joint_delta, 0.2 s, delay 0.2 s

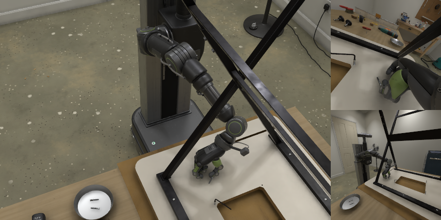R joints 116 -4 18 54 122 76 -35, 625 -175 39, 33 -9 -94, -25 -97 1, 10, tips 19 33 97, 21 68 97, 6 50 71, -12 46 64, -26 43 58. Torso joints 559. Camera 1248 -621 1218, -61 28 -74, 40 92 1

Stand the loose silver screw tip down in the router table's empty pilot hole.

R373462511272516593399499t500500500i500500500m500500500r500500499l500500501
